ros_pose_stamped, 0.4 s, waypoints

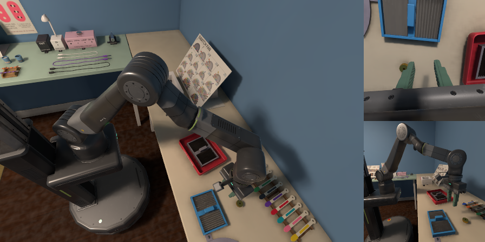R 546 -420 92, 0 0 -100, -14 99 0, 36. Base. Camera 265 -521 749, 28 56 -78, 93 -37 7
pose: {position: {x: 0.5460, y: -0.4203, z: 0.0918}, orientation: {x: -0.072, y: 0.997, z: 0.002, w: 0.000}}
gripper: {position: 0.0359}
base: {forward: 0.0000, left: 0.0000, turn_left: 0.000}

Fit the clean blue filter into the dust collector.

pose: {position: {x: 0.5265, y: -0.4287, z: 0.0968}, orientation: {x: -0.072, y: 0.997, z: 0.003, w: -0.001}}
base: {forward: -0.0005, left: -0.0034, turn_left: 0.001}
